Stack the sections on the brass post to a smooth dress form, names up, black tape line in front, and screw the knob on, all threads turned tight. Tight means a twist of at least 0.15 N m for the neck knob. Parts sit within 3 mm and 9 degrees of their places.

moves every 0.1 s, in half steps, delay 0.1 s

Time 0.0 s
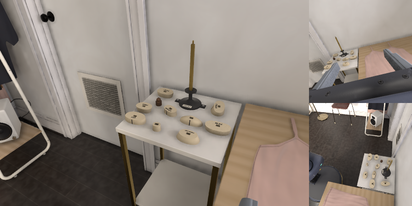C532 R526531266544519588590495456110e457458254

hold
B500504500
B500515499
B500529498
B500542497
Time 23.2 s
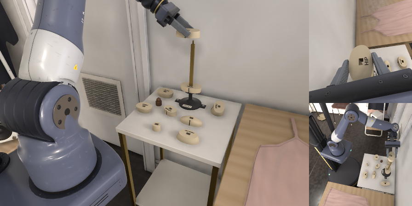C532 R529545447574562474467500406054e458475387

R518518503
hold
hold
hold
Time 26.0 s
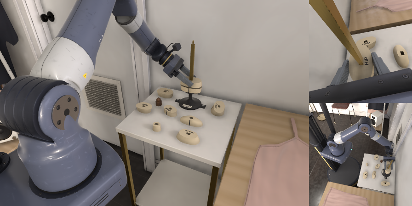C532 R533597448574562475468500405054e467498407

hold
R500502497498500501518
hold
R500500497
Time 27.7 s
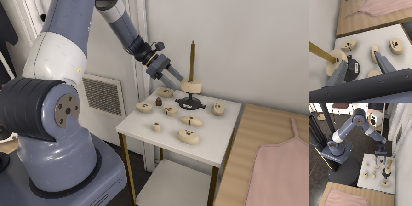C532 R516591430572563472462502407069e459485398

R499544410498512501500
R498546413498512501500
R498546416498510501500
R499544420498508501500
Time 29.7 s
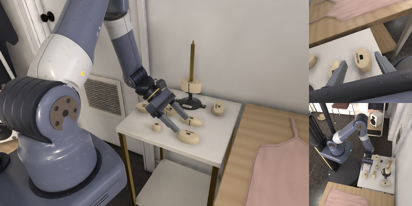C532 R516609395567563461449500414069e468490400

R518534488
R523538487
R520536486
R515528487
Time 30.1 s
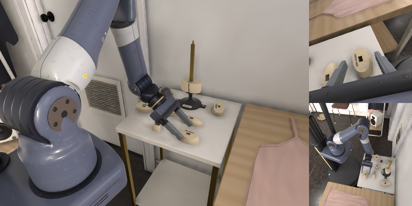C532 R520618392567563460449500414069e475497403

R509518492
hold
hold
R500500497500500500477
hold
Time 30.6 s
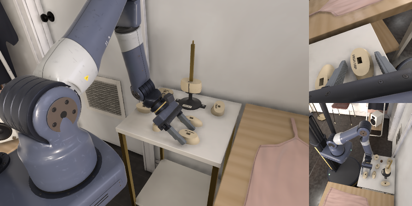C532 R522620391567563461449500414069e476499404

hold
hold
hold
hold
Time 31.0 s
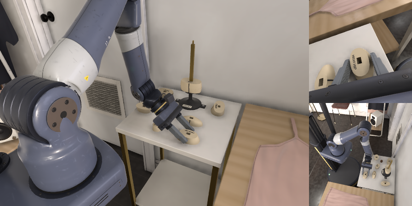C532 R522621391567563460449500414049e476499404

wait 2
R500474497
R498450501500498500500
R495450525501486502500
R491460549500474503500
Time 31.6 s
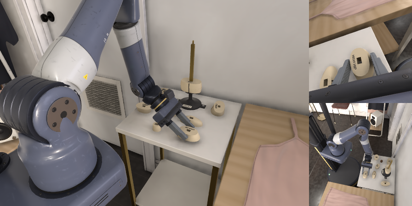C532 R522614392568563462451500413049e473492400

R487476563500466503500
R485490567500462503500
R485496567500462503500
R483494568501462504500
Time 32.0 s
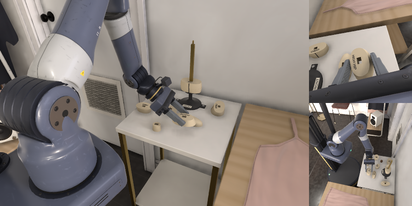C532 R518610406574565480475498403049e467489400

R482490566502462506500
R481486562504464505500
R481480562504462505500
R480476558502462506500
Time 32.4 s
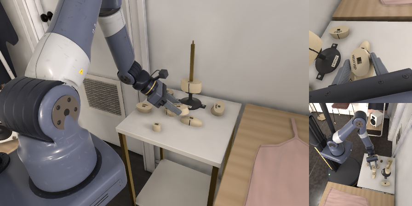C532 R515608419574567499500499400049e463486399

R479474556502464506500
R480474558504464507500
R480472555504464507500
R481468552504462507500
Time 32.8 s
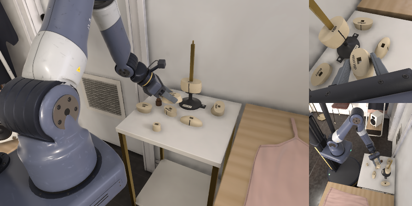C532 R510602434567571523531502405049e460479392

R483466548502462506500
R486464545502464506500
R492460543504464507500
R497458541504462507500
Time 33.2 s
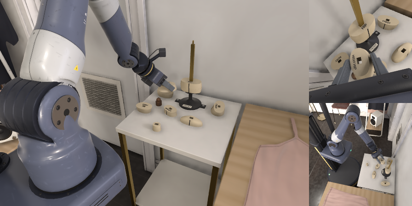C532 R506594445555573541556505417049e460474385

R503454539502462506500
R505452537502464506500
R505448537502462506500
R504448536502462506500
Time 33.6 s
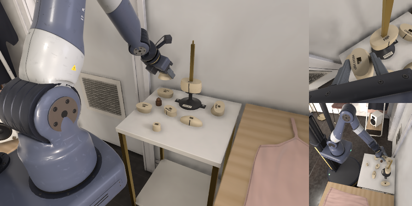C532 R507584454537574556577509436049e462470377

R504446536503462503500
R502446534501462502500
R501444533503462500500
R502444527503464500500
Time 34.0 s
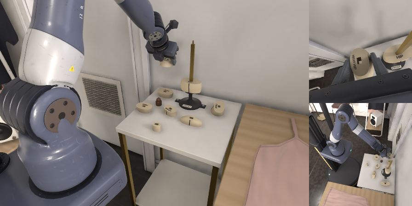C532 R507575461520575563590511458049e464469374

R502448524504464499500
R507452521504462499500
R511456514506462498500
R516460507506464498500
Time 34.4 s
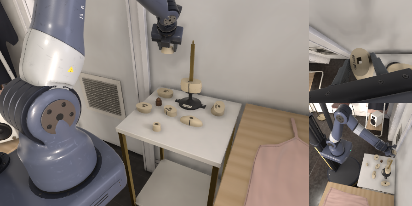C532 R508562467500573569599511489049e467469372

R520462502507464499500
R523464499507462499500
R523466494507464499500
R522468489507464499500
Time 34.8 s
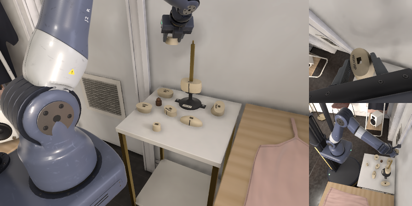C532 R513554467481570569598509518049e474472372

R523470487509464498500
R524472482507462499500
R522474479507462499500
R519476476507464499500
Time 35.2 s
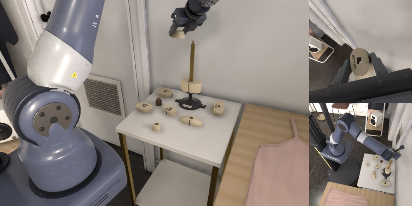C532 R518548464462566565589506545049e482477374

R521478472507464499500
R524482470506462501500
R525486467506462501500
R523490465504464499500
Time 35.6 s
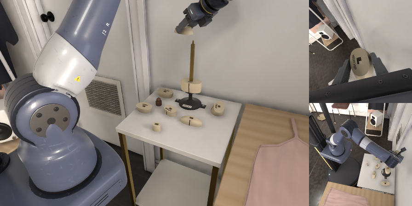C532 R523544459448564556575504565049e489482375

R522496464506464498500
R520502465504466499500
R516514472503474500500
R508524481502482499500
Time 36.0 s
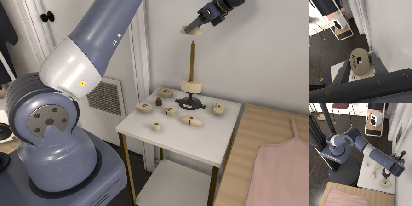C532 R528544451434563541553500585049e499493378

R502518490
R500506497500498500500
hold
hold
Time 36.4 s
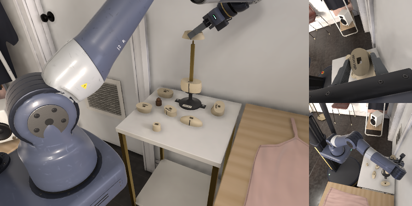C532 R529547449432563537548500588049e501495379

R499496498
hold
hold
R497496497
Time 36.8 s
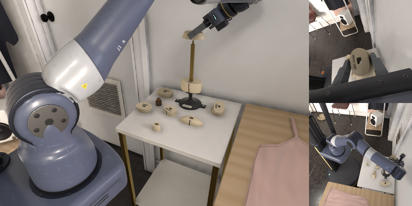C532 R529547449432563537548500588049e501495379

hold
hold
hold
R500512500
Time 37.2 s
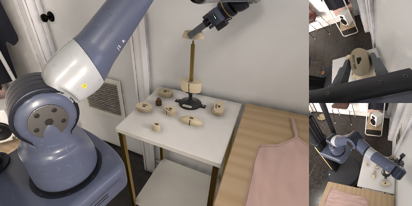C532 R529547449432563537548500588049e500495379

R500524500502500499500
R500528500
R499526498
R499534498
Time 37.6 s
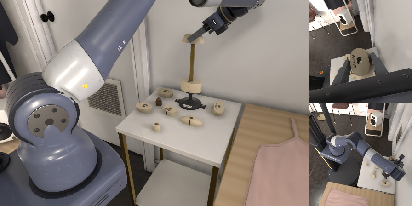C532 R529552449432563538548499588049e501496379

R499546498
R499564498
R499580498
R499588498
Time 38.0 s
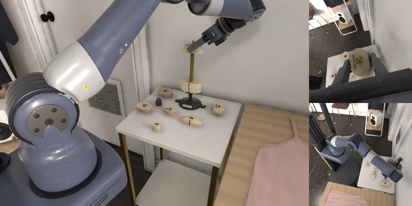C532 R529562449432563538548499588049e503499380

R499592498
R499588498
R499576498
R500558497
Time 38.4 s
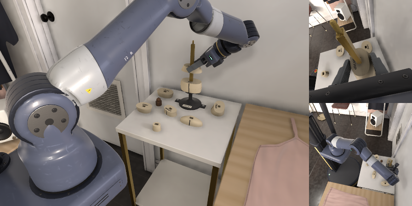C532 R529582449432563538548499588049e507508383

R500538497
R499518498
hold
hold
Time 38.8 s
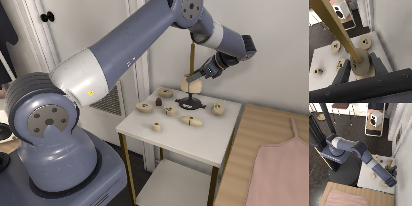C532 R529592449432563538548499588049e509512384

R499500498500500500518
hold
hold
hold
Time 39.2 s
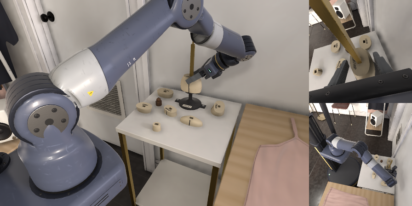C532 R529592449432563538548499588066e509513384

hold
hold
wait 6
R515488490
R533476478
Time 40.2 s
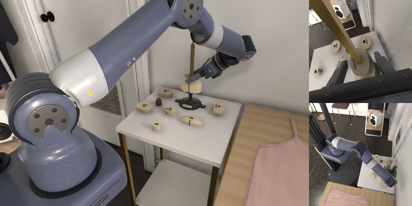C532 R531591448432563538548499588067e509513384

R547472459500508500500
R548478445502516499495
R528500436503524500500
R499522433503532500500
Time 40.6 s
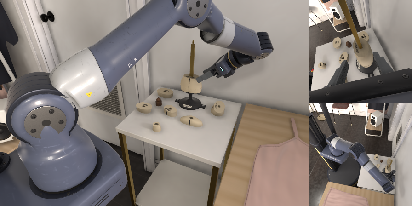C532 R540587439436563544555498583062e512511378

R469538440503536500500
R446544454501534502500
R432548471500532500500
R420552485500532500500
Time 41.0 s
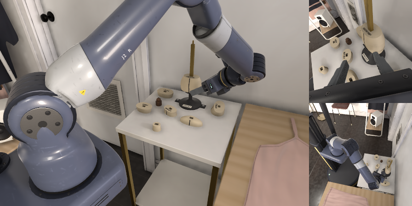C532 R532596428449561561575497566062e510499369

R417548496498528501500
R420546501497526503500
R433536503497520503500
R449526504498514501500
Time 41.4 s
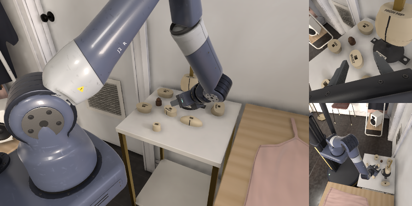C532 R513608428463561570588499547062e504494370

R472512500500508500500
hold
hold
hold
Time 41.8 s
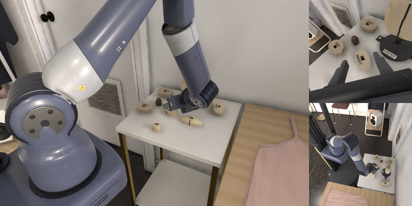C532 R509609428466561571590499544062e504494372

R496514508
R493528516
R491536520
R489538522
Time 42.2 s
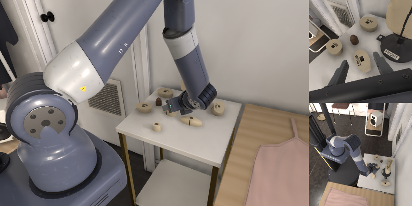C532 R509613430465561571590499544062e505496374

R490534519
R492524512
R497510505
hold
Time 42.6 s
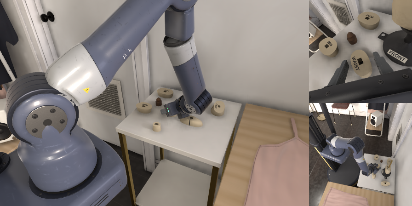C532 R507620434465561571590499544062e506503379

R499498498
R499498498500500500475
hold
hold
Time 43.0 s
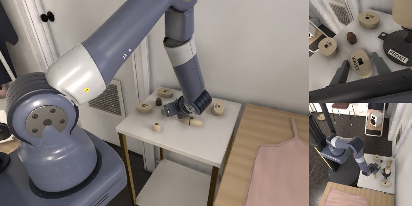C532 R507620434465561571590499544052e506503379

hold
hold
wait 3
R499476498
R499450498
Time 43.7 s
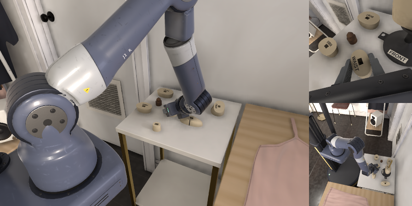C532 R507620434465561571590499544041e506503379

R501424502501496502500
R504406507501490502500
R506396511503486500500
R506394513504484502500
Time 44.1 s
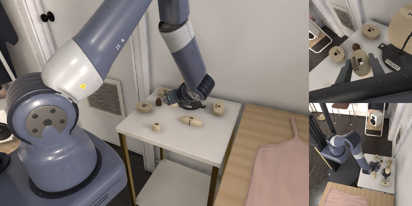C532 R507602435462561570587499549041e497488373

R509394514504484502500
R510394515503484503500
R510396515503482503500
R511396514503482500500
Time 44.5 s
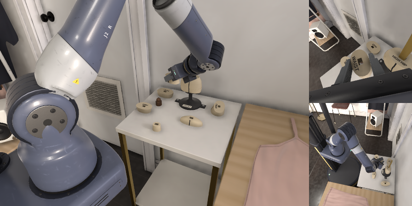C532 R509581438454559566582499557041e491481370

R514394514503482500500
R517398514501480502500
R527400520501478502500
R538412524500478500500
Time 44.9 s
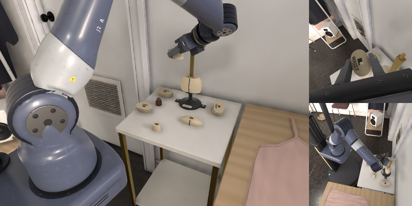C532 R513556442443558558571499570041e487477368

R554438528499478498500
R565466529497478497500
R553502521497484497500
R534524513500492497500
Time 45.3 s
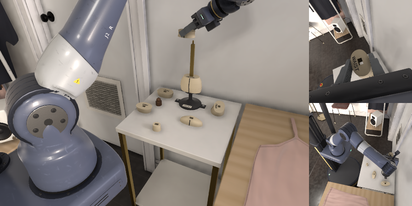C532 R525544448436561547559500581041e496488375

R516522507
R504506502500500500500
hold
hold
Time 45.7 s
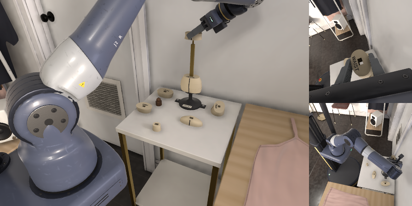C532 R529548449435561545557499582041e498491376

R499512498
R499526498502500499500
R499530498
R500530497
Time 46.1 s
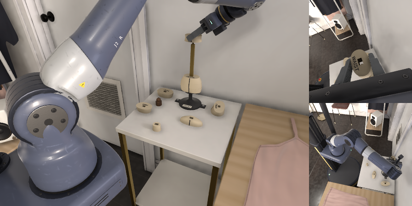C532 R529551449435561545557499582041e499491376

R500544497
R499562498
R499578498
R499590498
